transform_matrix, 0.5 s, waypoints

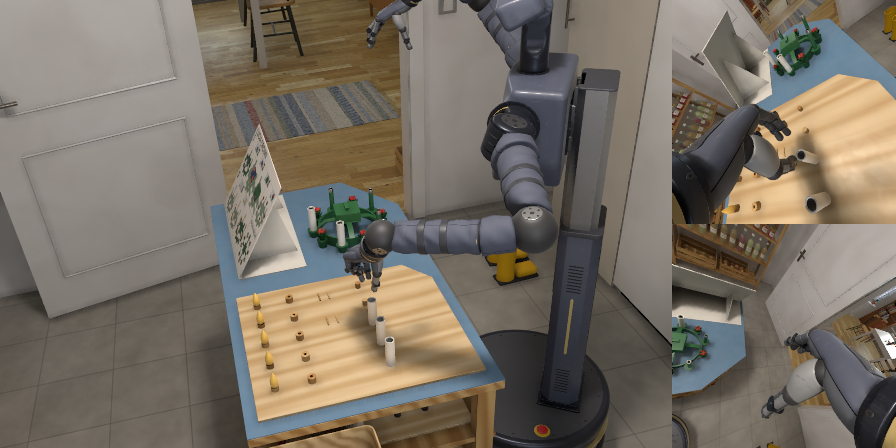R 481 -166 480, 0 0 -100, 100 0 0, 96, tips 15 -12 123, 21 106 124, 4 106 125, -13 107 122, -28 104 102. L 335 493 132, 1 0 -100, -72 69 -1, 33, tips 15 -23 124, 24 -71 125, 6 -71 125, -10 -40 66, -21 -39 60. Base. Camera -154 1746 1161, 35 -77 -54, -93 -36 -8
right matrix: 0.000 1.000 0.000 0.481 1.000 0.000 0.000 -0.166 0.000 0.000 -1.000 0.480; gripper: 0.096; thumb: 0.015 -0.012 0.123; index: 0.021 0.106 0.124; middle: 0.004 0.106 0.125; ring: -0.013 0.107 0.122; little: -0.028 0.104 0.102
left matrix: -0.693 -0.721 0.009 0.335 -0.721 0.693 -0.004 0.493 -0.003 -0.009 -1.000 0.132; gripper: 0.033; thumb: 0.015 -0.023 0.124; index: 0.024 -0.071 0.125; middle: 0.006 -0.071 0.125; ring: -0.010 -0.040 0.066; little: -0.021 -0.039 0.060
base: 0.000 0.000 0.000

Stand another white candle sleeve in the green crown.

right matrix: 0.000 1.000 0.000 0.481 1.000 0.000 0.000 -0.167 0.000 0.000 -1.000 0.481
left matrix: -0.692 -0.722 0.003 0.331 -0.722 0.692 0.000 0.499 -0.002 -0.002 -1.000 0.115; thumb: 0.014 -0.023 0.124; middle: 0.006 -0.070 0.125; ring: -0.010 -0.040 0.065; little: -0.021 -0.039 0.059
